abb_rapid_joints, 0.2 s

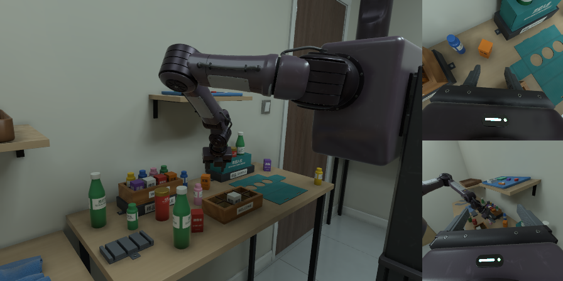R joints -17 52 54 119 -68 44 -114, 415 -302 444, 48 87 -7, 87 -49 -9, 110. L joints 98 33 -124 103 -26 -19 -62, 560 40 123, 49 -36 -79, -57 -82 2, 55. Torso joints 824. Base. Camera -181 748 458, 72 -66 -20, -67 -74 3
T_ROB_R: MoveAbsJ [-17.4,51.9,54.1,118.9,-68.5,44.0,-114.3], vmax, fine, tool0;
T_ROB_R: g_MoveTo 110.0;
T_ROB_L: MoveAbsJ [97.7,33.1,-124.1,103.2,-26.2,-19.2,-62.2], vmax, fine, tool0;
T_ROB_L: g_MoveTo 54.9;
Set_torso [824.2];
Set_base [0.0,0.0,0.0];

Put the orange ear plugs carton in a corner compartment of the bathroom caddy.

T_ROB_R: MoveAbsJ [-17.1,52.2,54.3,119.0,-68.5,44.1,-113.8], vmax, fine, tool0;
T_ROB_L: MoveAbsJ [97.5,29.9,-125.8,93.2,-20.1,-7.3,-72.0], vmax, fine, tool0;
Set_torso [820.8];
Set_base [0.1,0.1,0.0];
